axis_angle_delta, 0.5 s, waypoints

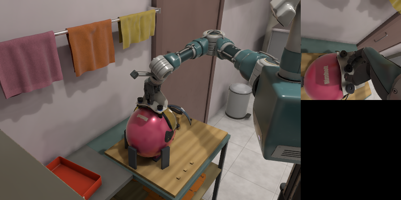R 492 -296 1096, 1 0 -100, 43 -90 0, 32, tips 15 23 124, 24 70 126, 6 70 125, -10 40 66, -21 39 59. Base. Camera 308 642 1639, 17 -85 -50, -98 -19 0

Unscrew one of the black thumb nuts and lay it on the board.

position: 0.2 0.2 -0.2; rotation: 0.03 0.01 1.00 3.8; gripper: 0.7; thumb: 0.1 1.7 -0.4; index: -0.1 -0.9 -0.2; middle: 0.0 -0.9 -0.3; ring: 0.0 0.0 -0.2; little: 0.0 0.1 -0.2
base: 0.0 0.0 0.0
